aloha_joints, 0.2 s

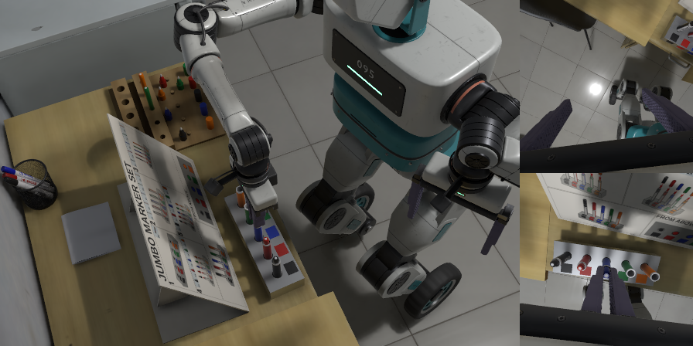R joints 99 10 -96 88 -81 86 -89, 444 10 127, 2 0 -100, -24 -97 0, 11. L joints 160 78 -115 128 -51 115 -105, 249 330 306, 0 0 -100, 33 -94 0, 128. Torso joints 277. Base. Camera 820 625 1398, -30 -46 -84, -79 61 -6
[2.787, 1.370, -1.999, 2.232, -0.884, 2.012, -1.833, 1.00, 1.736, 0.182, -1.667, 1.543, -1.421, 1.506, -1.549, 0.08, 0.277, 0.000, 0.000, 0.000]

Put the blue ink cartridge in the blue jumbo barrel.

[2.787, 1.370, -1.999, 2.232, -0.884, 2.012, -1.833, 1.00, 1.717, 0.183, -1.680, 1.549, -1.441, 1.487, -1.545, 0.07, 0.277, 0.000, 0.000, 0.000]
